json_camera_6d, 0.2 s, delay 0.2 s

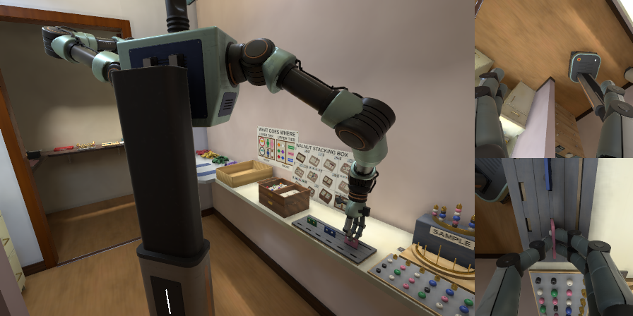R 426 292 817, -1 97 23, 85 -11 51, 0, tips 0 -9 145, 12 8 147, -12 8 146. L -525 -331 1152, 5 96 26, 95 4 -31, 126, tips 0 75 145, 12 -74 147, -12 -74 147. Base. Camera 569, -5 -96 -26
{"right": {"position": [0.426, 0.292, 0.817], "rotation": [-0.524, -0.197, 0.829, 0.852, -0.110, 0.512], "gripper": 0.000, "thumb": [0.000, -0.009, 0.145], "index": [0.012, 0.008, 0.147], "middle": [-0.012, 0.008, 0.146]}, "left": {"position": [-0.525, -0.331, 1.152], "rotation": [0.311, -0.262, 0.913, 0.949, 0.037, -0.313], "gripper": 0.126, "thumb": [0.000, 0.075, 0.145], "index": [0.012, -0.074, 0.147], "middle": [-0.012, -0.074, 0.147]}, "base": [0.000, 0.000, 0.000]}

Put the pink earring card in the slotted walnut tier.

{"right": {"position": [0.405, 0.226, 0.838], "rotation": [-0.520, -0.197, 0.831, 0.854, -0.121, 0.505], "gripper": 0.000, "thumb": [0.000, 0.012, 0.134], "index": [0.012, -0.008, 0.139], "middle": [-0.012, -0.008, 0.139]}, "left": {"position": [-0.525, -0.331, 1.151], "rotation": [0.311, -0.262, 0.914, 0.949, 0.036, -0.313], "gripper": 0.126, "thumb": [0.000, 0.075, 0.145], "index": [0.012, -0.074, 0.147], "middle": [-0.012, -0.074, 0.147]}, "base": [0.000, 0.000, 0.000]}
